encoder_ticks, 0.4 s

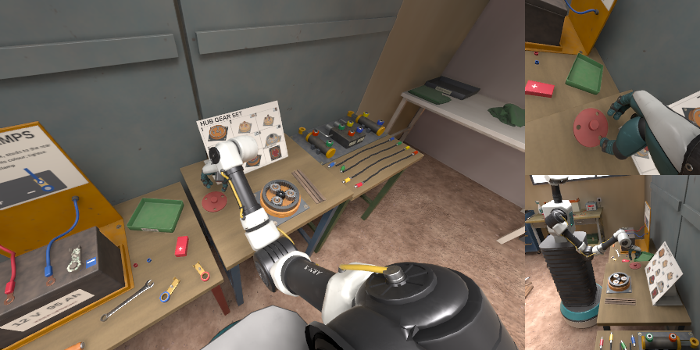R joints 34 1 95 22 -93 -29, 575 -172 92, 0 0 -100, 81 59 0, 42, tips 15 18 124, 24 75 125, 6 76 125, -10 40 66, -21 39 60. Torso joints 293. Base. Camera 100 -47 648, 57 -39 -72, -53 -85 4
2430,2059,3127,2297,994,1714,42,15,18,124,24,75,125,6,76,125,-10,40,66,-21,39,60,293,0,0,2048

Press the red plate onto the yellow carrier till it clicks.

2435,2038,3045,2299,1051,1645,43,15,18,124,24,75,125,6,76,125,-10,40,66,-21,39,59,292,0,0,2048
